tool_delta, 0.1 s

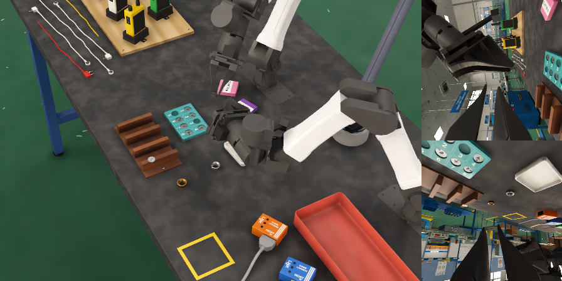R 23 1211 1363, -30 68 -67, 95 22 -20, 18. L 59 1180 1284, -47 -4 88, -31 94 -12, 16. Camera 2207, 1 71 70, 100 -1 0

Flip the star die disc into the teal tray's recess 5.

R518481506508501512499 L500500500
